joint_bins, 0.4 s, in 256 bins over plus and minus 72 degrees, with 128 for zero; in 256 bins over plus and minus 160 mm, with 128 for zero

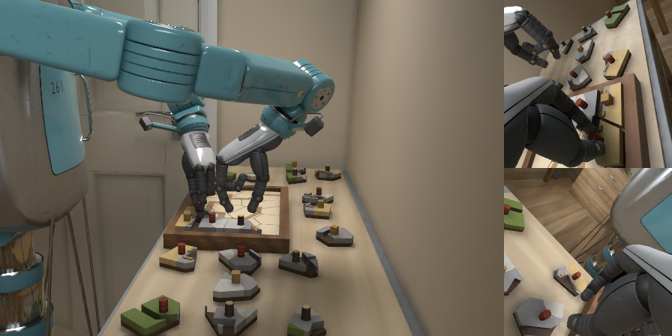R joints 82 17 -89 63 108 -108 -131, 445 -140 112, 0 0 -100, -100 1 0, 11, tips 15 28 124, 15 65 125, 7 44 74. L joints 84 32 -110 118 46 -41 42, 368 16 66, -1 0 -100, -45 89 0, 1, tips 15 -36 125, 16 -60 125, 6 -44 69. Torso joints 373. Base. Camera 418 -948 377, 5 97 -24, 100 -5 2

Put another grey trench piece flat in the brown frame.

128 128 128 128 128 128 128 31 128 128 128 128 128 128 128 128 128 128 127 128 128 127 127 129 0 129 128 128 128 127 129 128 128 128 128 128 128 128
